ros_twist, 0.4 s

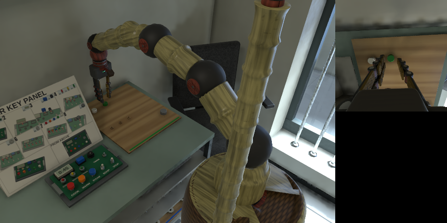R 825 -48 64, -1 0 -100, 0 -100 0, 36. Base. Camera -213 612 946, 53 -57 -63, -72 -70 2

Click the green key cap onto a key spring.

twist: {linear: {x: 0.001, y: 0.001, z: -0.007}, angular: {x: 0.00, y: 0.00, z: 0.00}}
gripper: {position: 0.036}
cmd_vel: {linear: {x: 0.000, y: 0.000}, angular: {z: 0.000}}
